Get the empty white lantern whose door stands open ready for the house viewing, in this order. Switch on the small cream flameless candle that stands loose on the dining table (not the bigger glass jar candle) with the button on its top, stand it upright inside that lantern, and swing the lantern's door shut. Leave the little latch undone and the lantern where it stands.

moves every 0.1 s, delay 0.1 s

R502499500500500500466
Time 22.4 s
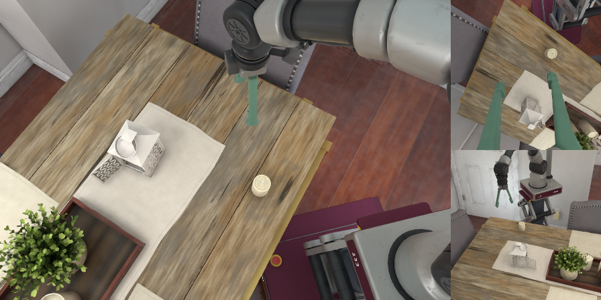C570 R512674341500600500522500402096e574568291

R503502497501495497500
R506505490502487493500
R508510482504479488500
R510513477508472483500
R511514476512469481500
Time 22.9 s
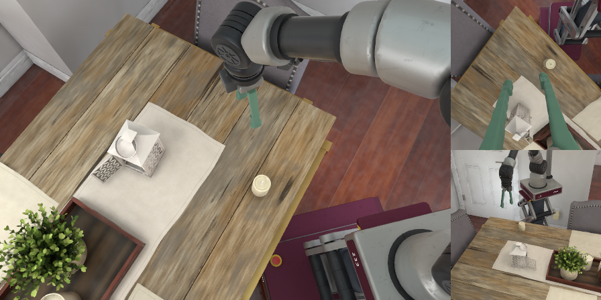C570 R515679334516598510550500413062e570568287

R511512477514472482500
R511511478515475483500
R509510481516479485500
R508510482518482486500
R508509483520485487500
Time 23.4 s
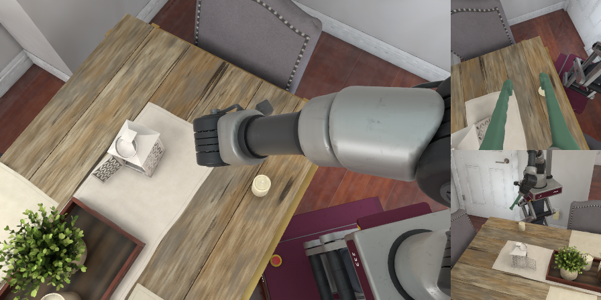C570 R519685322532582547582500443062e559569271

R508509484521488487500
R507508485522491488500
R506509486522493489500
R506510485522493490500
R506512485522494491500e453550465
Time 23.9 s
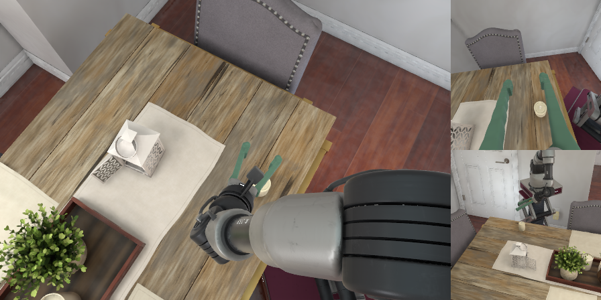C570 R522690314536552577591500458062e545577257

R507514485522494491500e454557465
R506514487519496493500
R505513490515497495500
R504508494508499497500
R503503498503500499500
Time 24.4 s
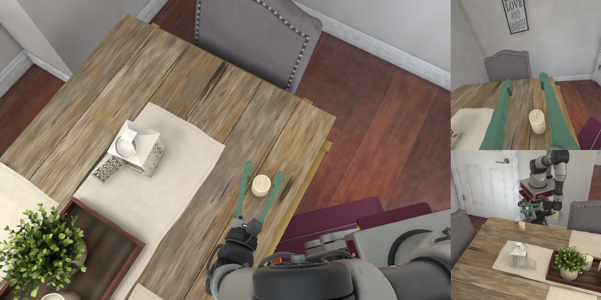C570 R524698307534517593594500466062e525602239

hold
hold
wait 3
R502499501
hold
hold
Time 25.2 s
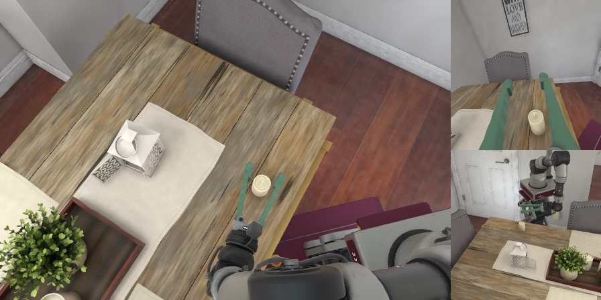C570 R524698307534517593594500465062e525602239

hold
R502502500
R502508500e495518499
R501516501e496526499
R501522501e495533499
R501525500e493535498
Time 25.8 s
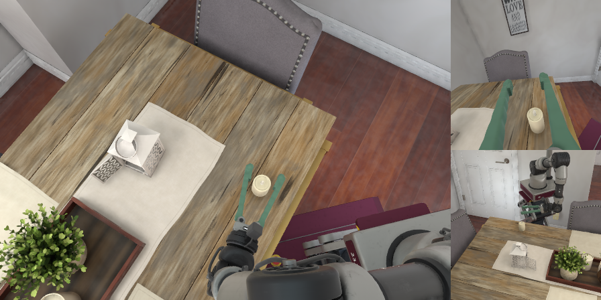C570 R524703307534517592594500465062e525609239

R501523500e494532498
R501521500e495531499
R501520501e496530499
R501521501e496530499
R501520500e496529499
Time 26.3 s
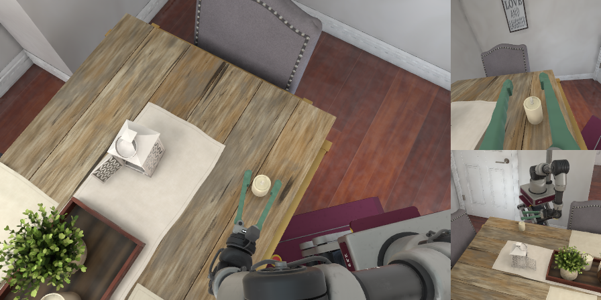C570 R524715307534517593594500465062e524619238

R502515500e497525499
R502507501e498518499
Re497512499
hold
R501500500
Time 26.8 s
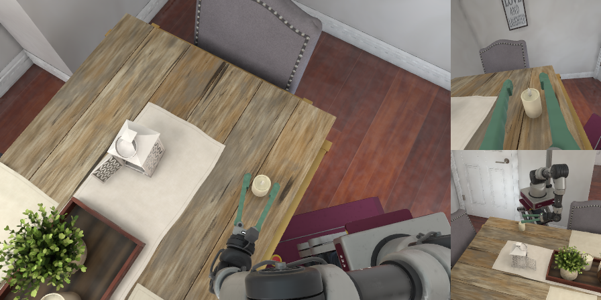C570 R524721307534517593594500465062e525626239

hold
R501500500500500500460
R502502503500500500460
R504504507500500500460
R505506510500500500460
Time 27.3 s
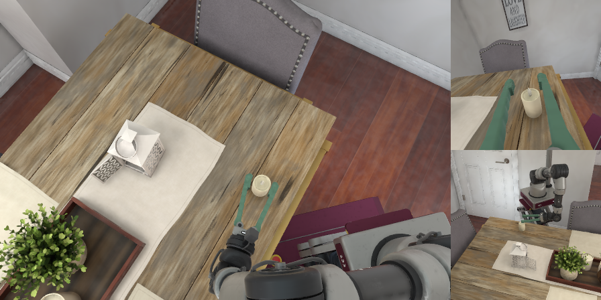C570 R525722307534517592594500465030e524627239

R505506510500499500479
R505506508
R504506505500500500500
R502507502
R501508501
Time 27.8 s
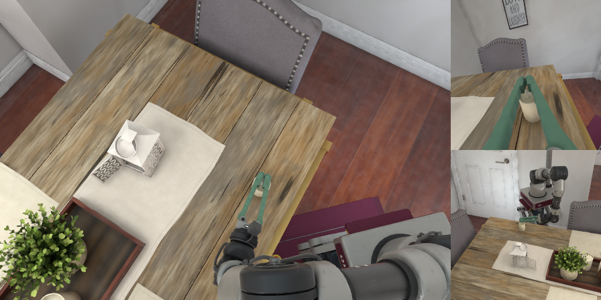C570 R526726311534516593594500466000e523630240

R501506500
hold
R501501500
R501497500499500500513
R501496500
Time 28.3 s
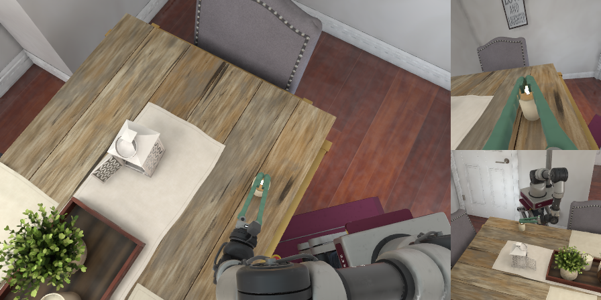C570 R526727311534516593594500466000e522631240

hold
hold
hold
R501503501
R501509501
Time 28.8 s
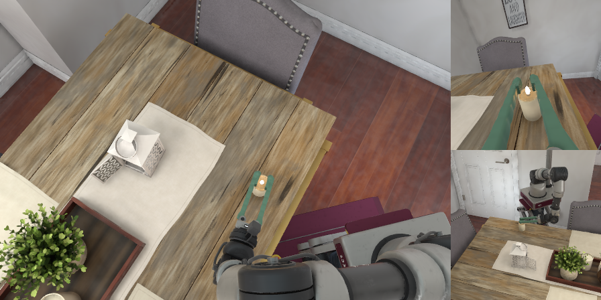C570 R526726311534517593594500466019e523630240

R501512500
R501509500
R501504500
hold
hold
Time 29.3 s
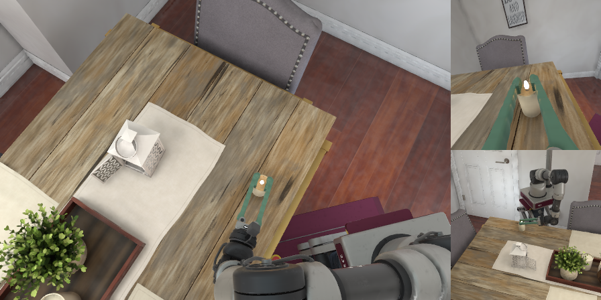C570 R526730311534516593594500465019e521634240

R501502501500500500491
R501502501500500500491
R501502501499500500491
R502502500499500500495
hold
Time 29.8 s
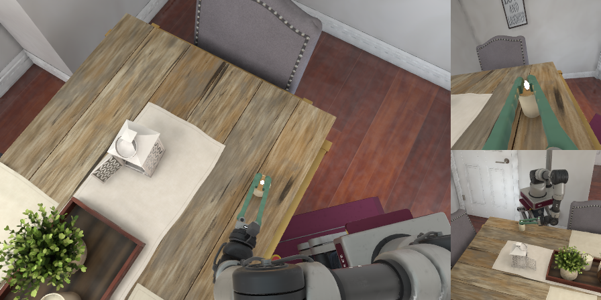C570 R526730311534516593594500465005e521635240

hold
R501501500
R498494500499499500500
R493486500
R484478500500498500500
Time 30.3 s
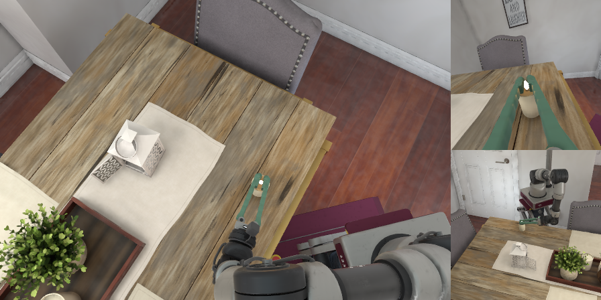C570 R524728311533517593594500466005e522632240

R473477499500497500500
R461485498500496500500
R454495497500495500500e492516500
R450500496500494500500e489523499
R450500496501493500500e488527497
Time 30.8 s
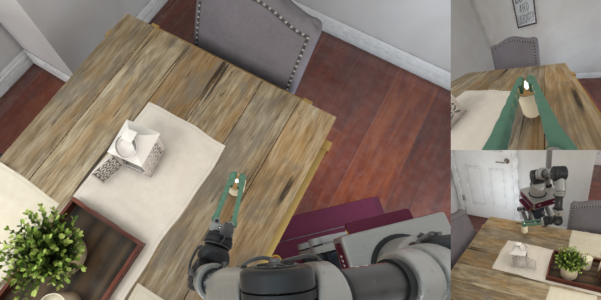C570 R503721310527517595596500473005e523631240

R450500496501493501500
R449501497500494501500
R449501497500494500500
R450501496500493500500
R450501496500493500500
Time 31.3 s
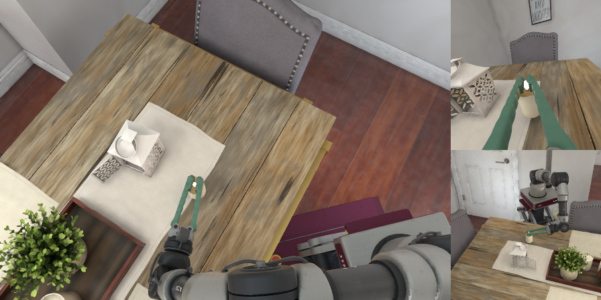C570 R474722308517517597599500483005e518641239

R449500496500493500500
R449501497500493500500
R450501497500493501500
R453501498501493501500
R456501500501493500500
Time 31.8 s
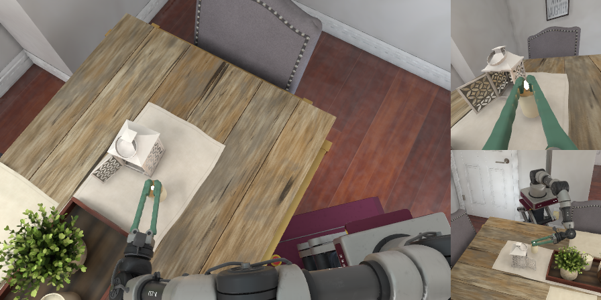C570 R449723306508517598600500492005e514654239

R464503507500494500500
R474504513500495500500
R488504516
R499503514
R503501508
